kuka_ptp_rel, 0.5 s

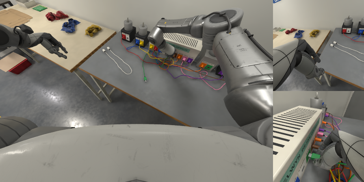R joints 85 31 -101 54 -107 96 -7, 730 -267 867, 39 -25 -89, -55 -84 0, 6, tips 16 33 134, 17 61 135, 7 49 67, -11 47 60. L joints 114 107 -123 116 -95 35 -125, 528 391 1049, 9 -33 -94, -97 -26 0, 11, tips 15 -31 135, 17 -70 136, 7 -47 81, -11 -43 72. Torso joints 710. Base. Head 0 62. Camera 120 2 1390, 47 0 -88, 0 -100 0

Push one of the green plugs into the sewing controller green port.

R: PTP_REL {A1 -0.17, A2 -0.50, A3 0.03, A4 -2.43, A5 -0.24, A6 -0.74, A7 -1.79}
R: GRIP(0.0)
R: SET_thumb({thumb_x 3.9, thumb_y 18.2, thumb_z -13.6})
R: SET_index({index_x 4.7, index_y -17.4, index_z -17.1})
R: SET_ring({ring_x 0.0, ring_y 0.0, ring_z -0.1})
L: PTP_REL {A1 0.00, A2 -0.15, A3 0.01, A4 -0.03, A5 -0.06, A6 0.02, A7 0.16}
L: GRIP(11.0)
